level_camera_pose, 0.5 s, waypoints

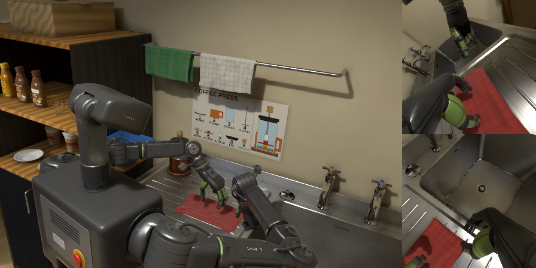R 183 765 1012, -36 77 53, 81 54 -24, 25, tips 15 27 124, 23 66 125, 6 66 125, -10 40 66, -21 39 59. L 75 782 1135, 0 100 0, -86 0 51, 56, tips 15 -11 125, 24 -82 125, 6 -82 125, -10 -40 66, -21 -39 59. Base. Camera 832, 2 40 92, 100 -4 0
R546691503464577553581554476025t500500500i500500500m500500500r500500500l500500500 L519696534500600500414500551056t500500500i500500500m500500500r500500500l500500500 B500500500

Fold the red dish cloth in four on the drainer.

R546691503465576554581554477025i501501501 L519700534500600500414500551056l500500499
